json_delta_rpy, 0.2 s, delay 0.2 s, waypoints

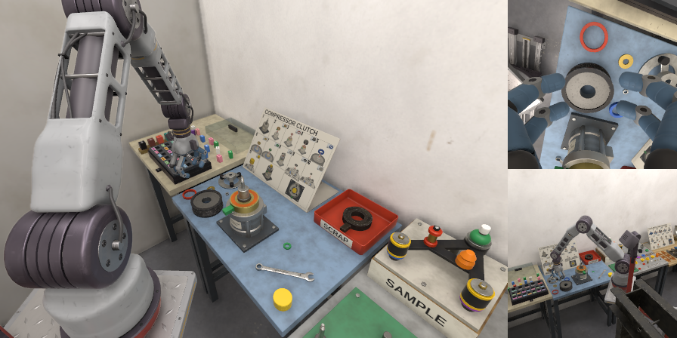R 802 10 145, 0 0 -100, 87 -49 0, 56, tips 19 -36 136, 18 36 136, -18 36 136, -18 -36 136. Base. Camera -16 -313 709, 82 9 -56, 7 -100 -6

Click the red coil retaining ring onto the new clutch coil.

{"arm": {"position": {"x": 26.6, "y": 36.2, "z": -75.6}, "rotation": {"roll": 0.4, "pitch": -0.2, "yaw": -18.8}, "index": {"index_x": 0.0, "index_y": 0.4, "index_z": 0.1}, "middle": {"middle_x": 0.0, "middle_y": 0.3, "middle_z": -0.3}, "ring": {"ring_x": 0.0, "ring_y": -0.4, "ring_z": 0.1}}, "base": {"forward": -0.2, "left": -0.2, "turn_left": 0.0}}
